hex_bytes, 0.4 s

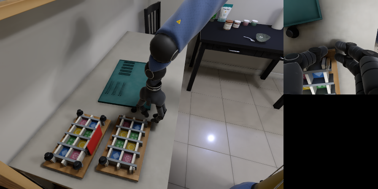R 58 575 444, 0 100 0, 91 0 -41, 15, tips 0 -19 175, 15 19 177, -15 19 177. Base. Camera 623, 2 70 71, 100 -3 0

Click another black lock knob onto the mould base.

84F7147587D380183DD9080079A8258008498138008438157FF8007FD
